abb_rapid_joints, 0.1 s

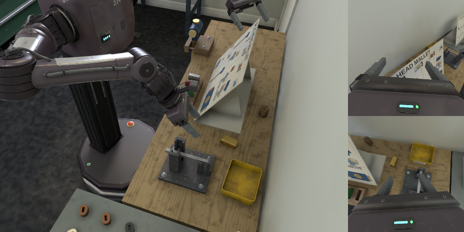R joints 115 45 -115 115 -48 -11 -54, 555 -100 188, 52 28 -81, 51 -86 3, 72. L joints -19 65 47 120 -61 4 -104, 516 362 310, 80 -40 -45, -47 -88 -4, 110. Torso joints 700. Base. Camera 821 -603 878, -38 54 -75, 82 57 0
T_ROB_R: MoveAbsJ [114.7,45.5,-115.4,114.6,-48.5,-10.6,-54.1], vmax, fine, tool0;
T_ROB_R: g_MoveTo 72.2;
T_ROB_L: MoveAbsJ [-18.8,64.7,46.6,119.7,-61.3,3.6,-104.4], vmax, fine, tool0;
T_ROB_L: g_MoveTo 110.0;
Set_torso [699.8];
Set_base [0.0,0.0,0.0];

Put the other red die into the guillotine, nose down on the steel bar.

T_ROB_R: MoveAbsJ [116.6,44.4,-114.9,117.2,-46.7,-7.2,-58.3], vmax, fine, tool0;
T_ROB_L: MoveAbsJ [-18.7,64.8,46.6,119.7,-61.4,3.7,-104.3], vmax, fine, tool0;
Set_torso [698.9];
